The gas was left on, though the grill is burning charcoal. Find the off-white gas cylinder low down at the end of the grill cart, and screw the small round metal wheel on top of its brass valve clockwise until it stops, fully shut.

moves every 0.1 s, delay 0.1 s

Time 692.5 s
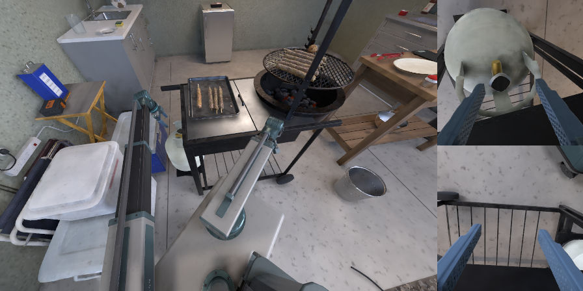C552 R558672368500600500401500485080e544608347 L408669436518595527482476596071e404608395

R500528499e500522500 L500526499e500522500
R500527499e500522500 L500525499e500522500
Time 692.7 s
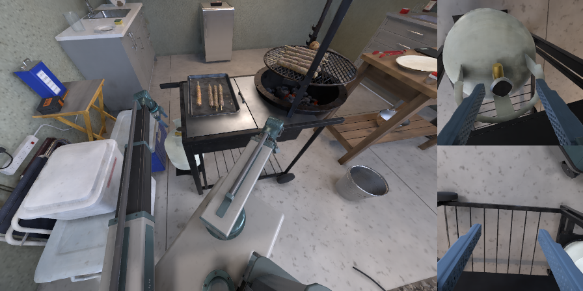C552 R558672368500600500401500485080e544608347 L408669436519595527482476596071e404608395

R500527499e500522500 L500525499e500522500
R500528499e500522500 L500526499e500522501
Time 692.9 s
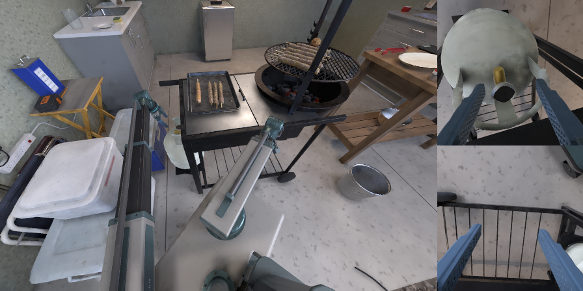C552 R558672368500600500401500485080e544608347 L408669436519595527482476596071e404608395

R500527499e500522500 L500526499e500522501
R500527499e500522500 L500525500e500522500
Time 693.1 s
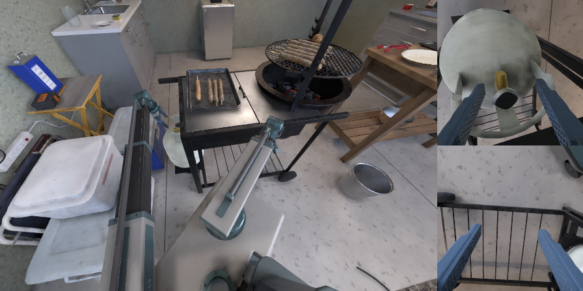C552 R558672368500600500401500485080e544608347 L408669436518595527482476596071e404608395

R500527499e500522500 L500525500e500522500
R500525499e500522500 L500523499e500522499
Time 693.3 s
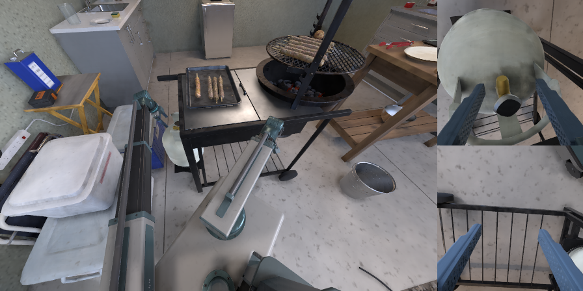C552 R558672368500600500401500485080e544608347 L408669436519595527482476596071e404608395

R500522500e500522500 L500520499e499522497
R500517500e500518500 L500515499e498518497
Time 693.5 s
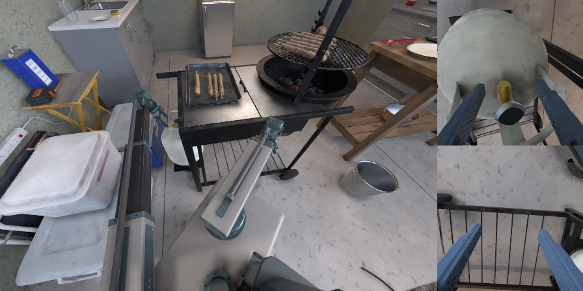C552 R558672368500600500401500485080e544608347 L408669436519594527482476595071e404608395

R500509499e500511500 L499509499e499511499
R500503499e500504500 L499502499e500504500
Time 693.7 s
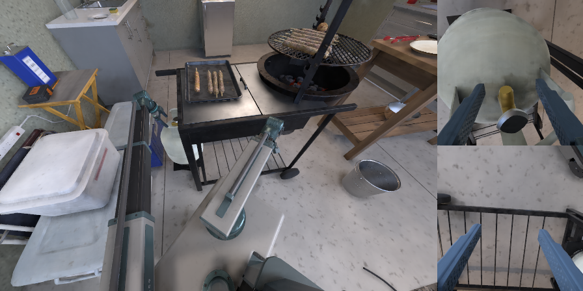C552 R558672368500600500401500485080e544609347 L408669436519594528482475595071e404609394

hold
hold
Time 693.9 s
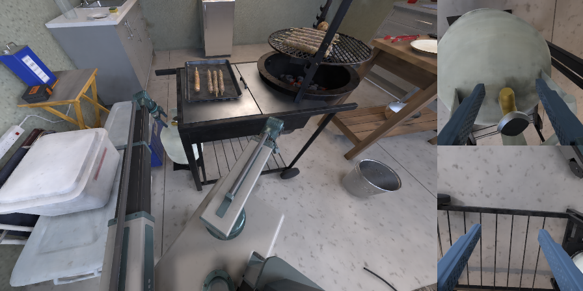C552 R558672368500600500401500485080e544609347 L408669436519594528482475595071e404609394

R500498499
hold
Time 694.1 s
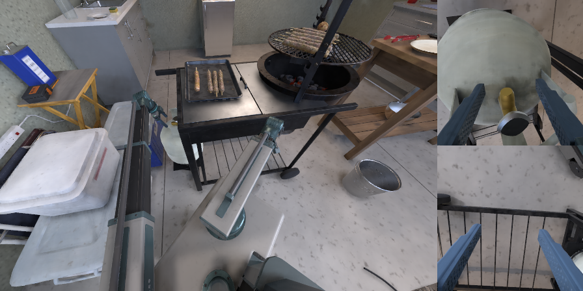C552 R558672368500600500401500485080e544609347 L408669436519594528482475595071e404609394

hold
L507498500
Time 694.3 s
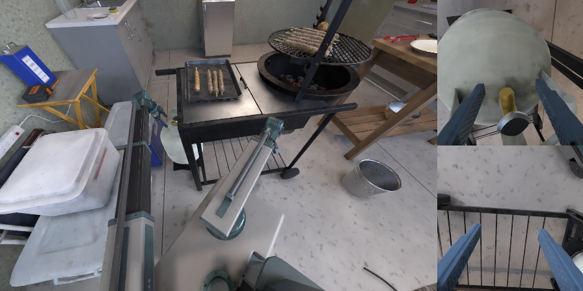C552 R558672368500600500401500485080e544609347 L408669436519594528482475595071e404609394

L513498502
L519498503500498499500
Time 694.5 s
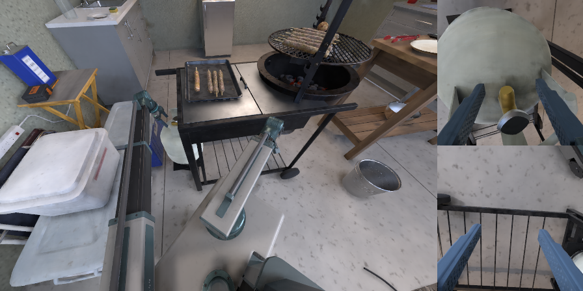C552 R558672368500600500401500485080e544609347 L410669436519594528482475595071e405609394

L522498503499496499500
L525498502498493497500
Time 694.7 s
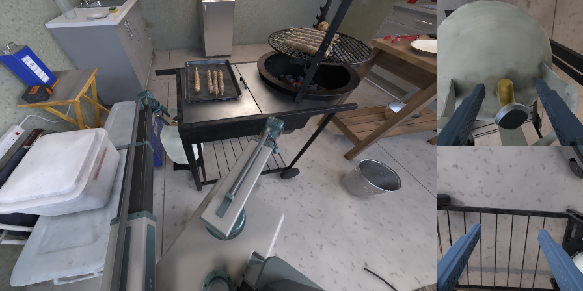C552 R558672368500600500401500485080e544609347 L414669437520594528480476595071e408609395

L524498502497488496500
L520498503496482494500
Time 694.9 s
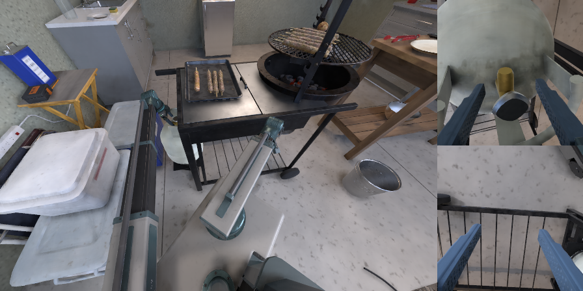C552 R558672368500600500401500485080e544609347 L419669438520594528473478594071e412609396

L515498503494478492500
L509498502493476491500
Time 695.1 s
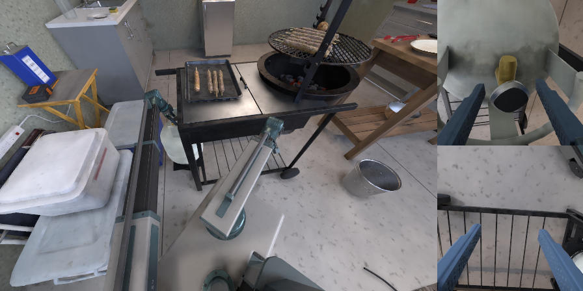C552 R558672368500600500401500485080e544609347 L423669439520594527459483589071e416609396

L506498501493476491500
L503498501493476492500
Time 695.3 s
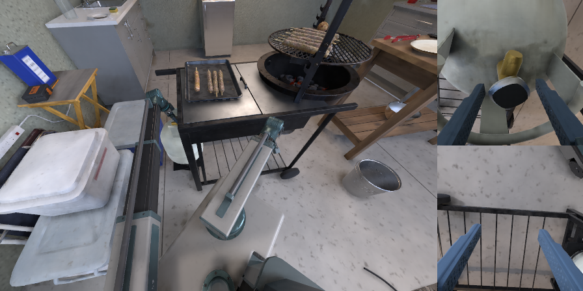C552 R558672368500600500401500485080e544609347 L425669439522594526442491581071e417609398

L501498500494477492500
L501498500495481494500
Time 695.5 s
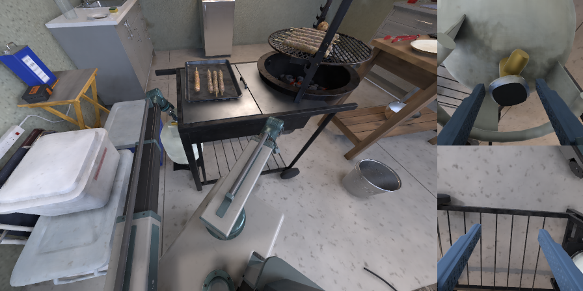C552 R558672368500600500401500485080e544609347 L426669439523594525428499570071e418609399

L500498499496486495473
hold
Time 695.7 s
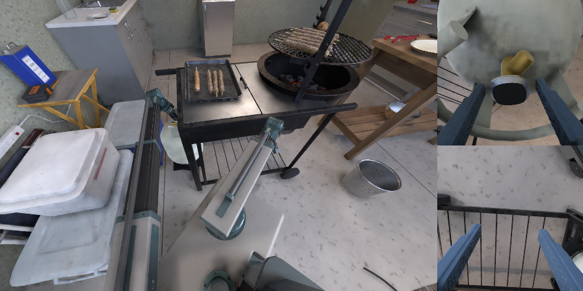C552 R558672368500600500401500485080e544609347 L426669439523594525420504559071e417609399

L500498499499498499500
hold
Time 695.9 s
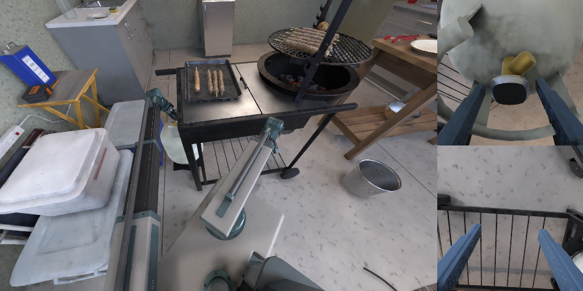C552 R558672368500600500401500485080e544609347 L426669439524594525418506556071e417609399

hold
hold
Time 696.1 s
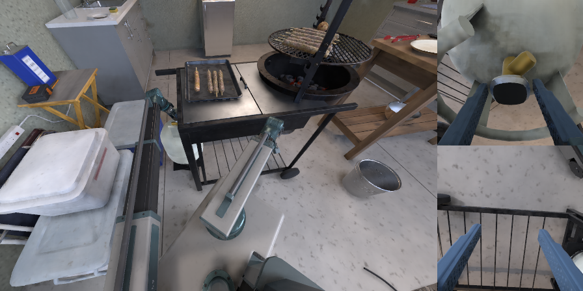C552 R558672368500600500401500485080e544609347 L426669439524594524417507556056e417609399

hold
hold
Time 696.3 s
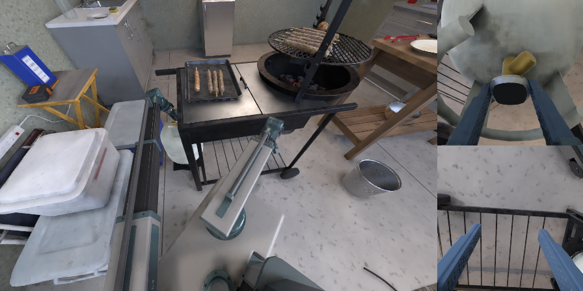C552 R558672368500600500401500485080e544609347 L426669439524594524417507556051e417609399

L500498499501501501500
L500498499502507502490
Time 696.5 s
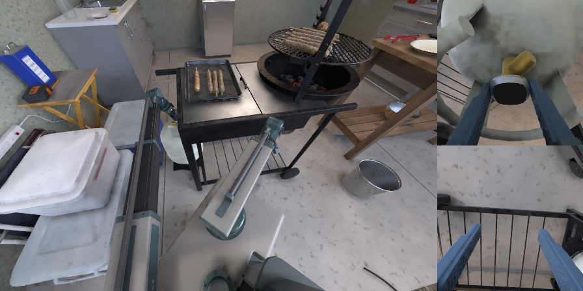C552 R558672368500600500401500485080e544609347 L426669439524594524417507556051e417609399

L500498499504515504500
L500498499506522507500
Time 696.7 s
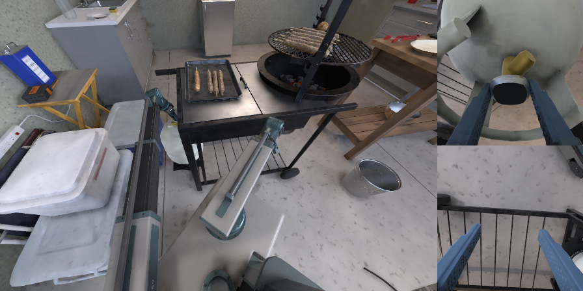C552 R558672368500600499401500485080e544609347 L426669439526594523421506562051e417609400

L500498500508526509500
L500498500510528509500
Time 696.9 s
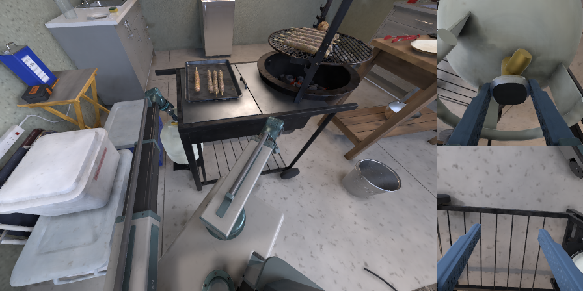C552 R558672368500600499401500485080e544609347 L426669439526594522433502574052e416609400

L500497500511529509500
L500497500511528509500
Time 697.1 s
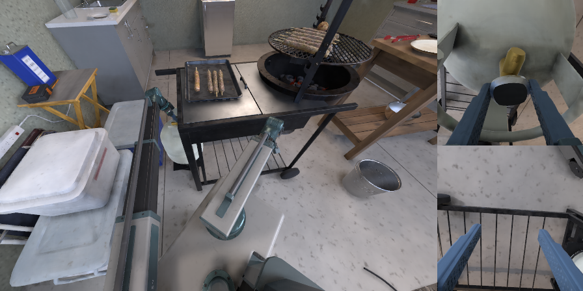C552 R558672368500600499401500485080e544609347 L426669439527594521450495586051e416609401

L500497500511529509500
L500497500510528508500
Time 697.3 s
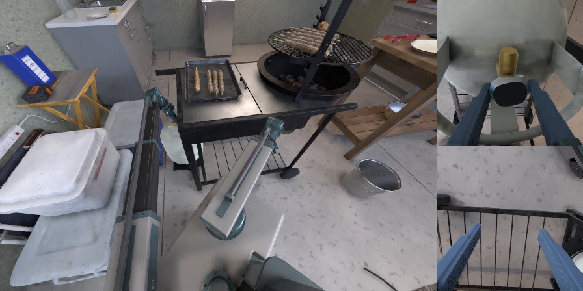C552 R558672368500600500401500485080e544609347 L426669439526594522469487594051e416609401

L500497499509528507500
L500497499509529507500
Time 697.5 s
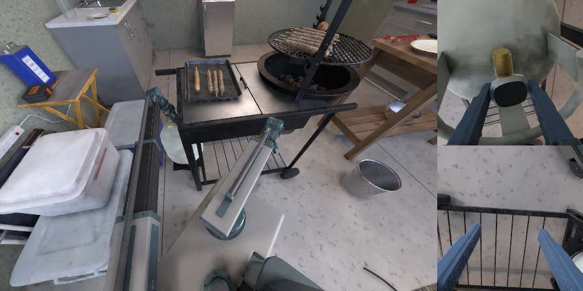C552 R558672368500600500401500485080e544609347 L426669439525594522490480597051e416609401

L500497499509529507500
L500497499509528507500
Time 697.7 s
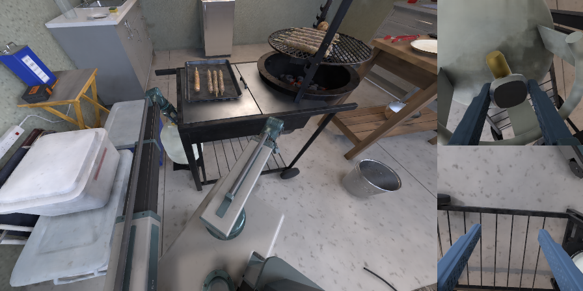C552 R558672368500600499401500485080e544609347 L426669439525594522512475596050e416609401

L500497499509527506504
L500497499507524505500
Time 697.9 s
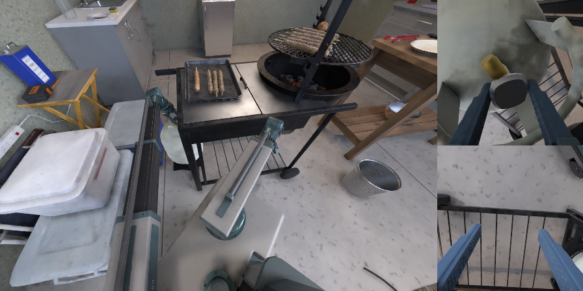C552 R558672368500600500401500485080e544609347 L426669439525594522533470590050e416609401

L500497499506518503522
L500497499504510501500
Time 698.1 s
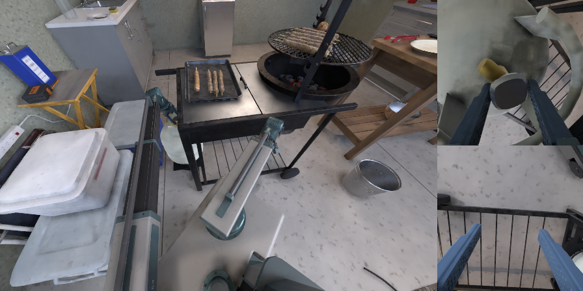C552 R558672368500600500401500485080e544609347 L426669439525594522548469582049e416609401

hold
L500497499501501500500
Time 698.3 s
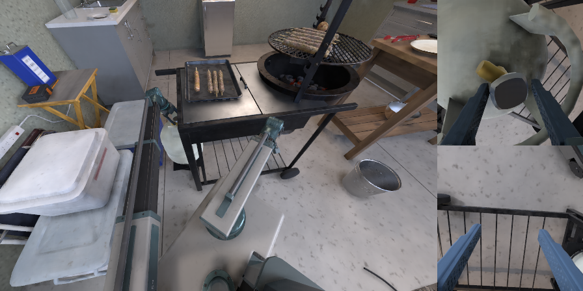C552 R558672368500600500401500485080e544609347 L426669439526594522553467578066e416609401

L500498499500499500500
L500498500498492498500
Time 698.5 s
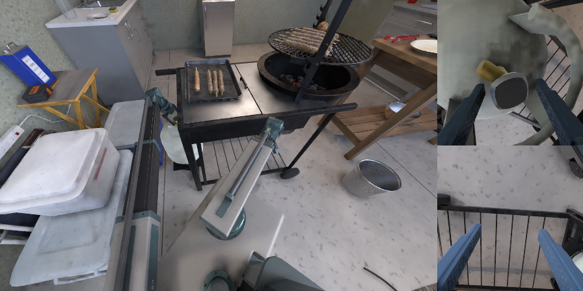C552 R558672368500600500401500485080e544609347 L426669439526594522553467578072e416609401

L500498500496483496500
L500498499494475494500
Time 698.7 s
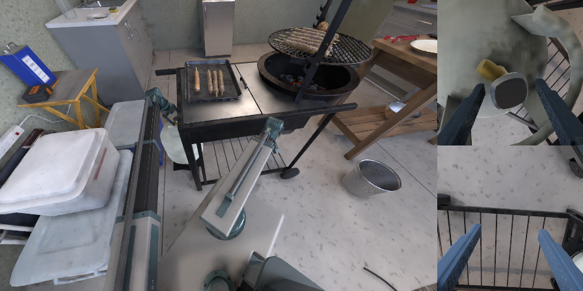C552 R558672368500600500401500485080e544609347 L426669439526594522546468583072e416609401

L500498499493470493500
L500498500492467492500
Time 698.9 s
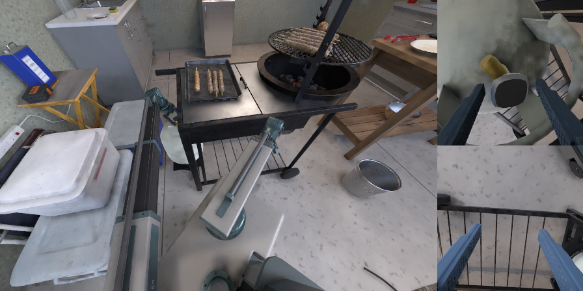C552 R558672368500600500401500485080e544609347 L426669439526594523526470592072e416609400

L500498500492467492500
L500498499492467492500
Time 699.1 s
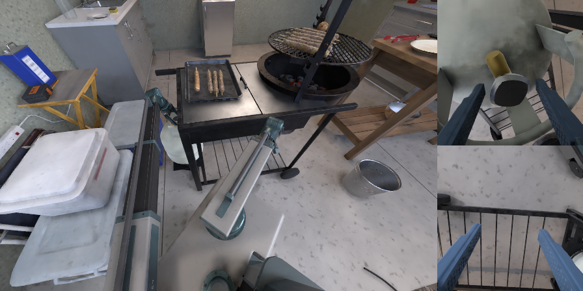C552 R558672368500600500401500485080e544609347 L426669439525594523501475597072e416609400

L500498499492467492500
L500498500492468492500
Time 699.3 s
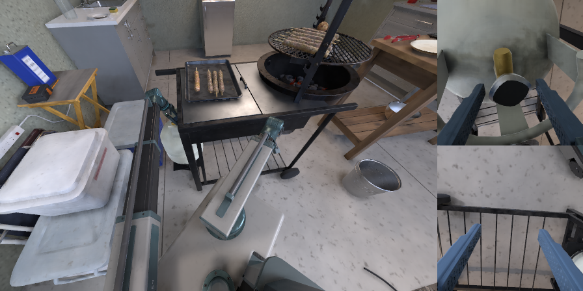C552 R558672368500600500401500485080e544609347 L426669439525594524476482595072e416609400

L500499500491467492500
L500499499491467492500
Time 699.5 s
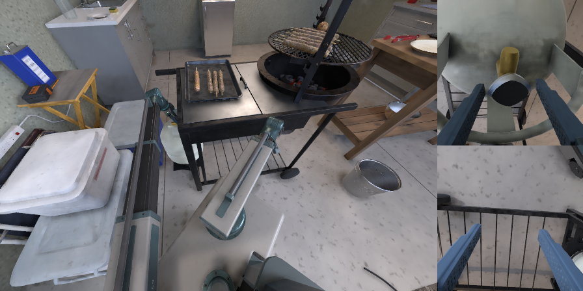C552 R558672368500600500401500485080e544609347 L426669439525594524452490587072e417609399

L500498499492468492500
L500498499494472493500
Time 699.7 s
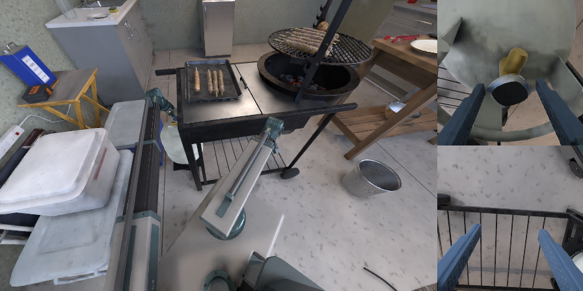C552 R558672368500600500401500485080e544609347 L426669439524594524432499574072e417609400

L500498499495479495473
L500498499497488497500
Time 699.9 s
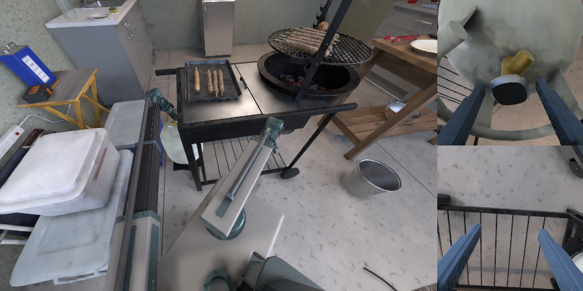C552 R558672368500600500401500485080e544609347 L426669439524594525419505559072e417609399

hold
hold
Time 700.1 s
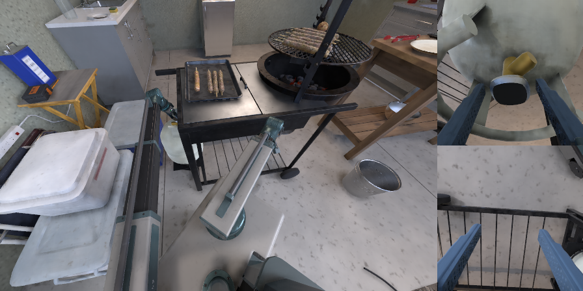C552 R558672368500600500401500485080e544609347 L426669439524594525416508553067e417609399

hold
hold
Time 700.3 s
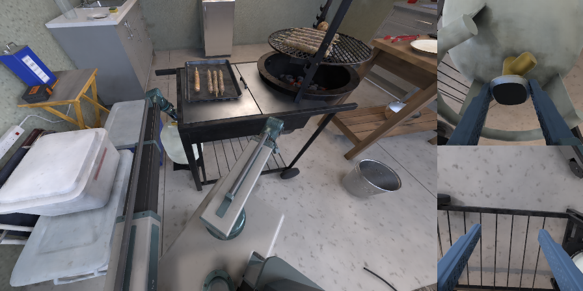C552 R558672368500600500401500485080e544609347 L426669439524594525416508553051e417609399

L500498500500501500500
L500498500502507502500
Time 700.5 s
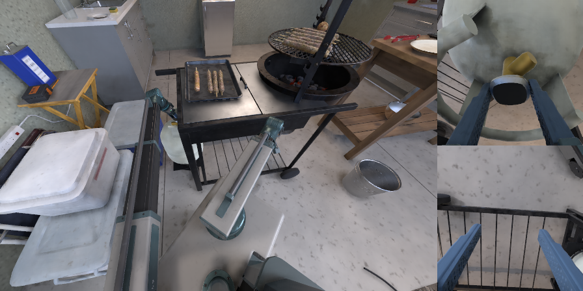C552 R558672368500600500401500485080e544609347 L426669439524594525416508553051e417609399

L500498500504515504490
L500498500506522507500
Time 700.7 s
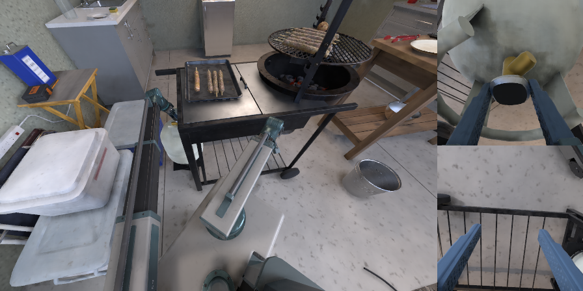C552 R558672368500600499401500485080e544609347 L426669439525594523419507559052e417609400

L500498500509527508500
L500498500510529509500
